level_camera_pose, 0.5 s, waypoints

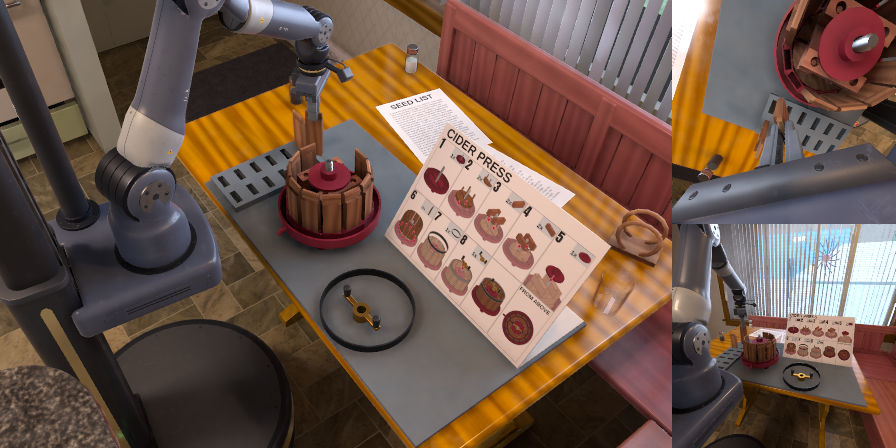R -55 905 1189, -1 100 0, -27 0 -96, 7. Base. Camera 1862, 0 73 68, 100 0 0
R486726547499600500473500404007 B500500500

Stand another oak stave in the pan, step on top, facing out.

R494728534500600499506499400000
